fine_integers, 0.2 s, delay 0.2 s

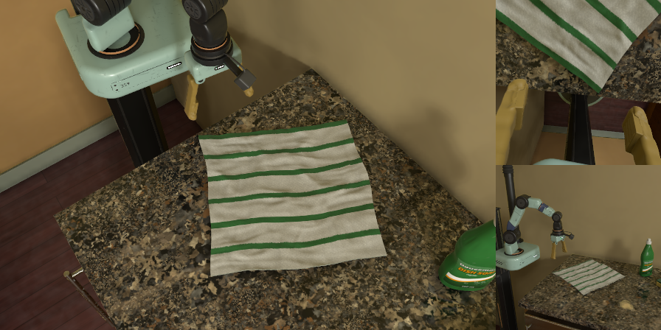R 313 115 118, 0 0 -100, 0 -100 0, 100. Camera 904 -92 827, -51 22 -83, 46 89 -5
31294,11457,11827,31411,14,-2,10000

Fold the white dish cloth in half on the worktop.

32285,13735,11669,31459,531,700,7300
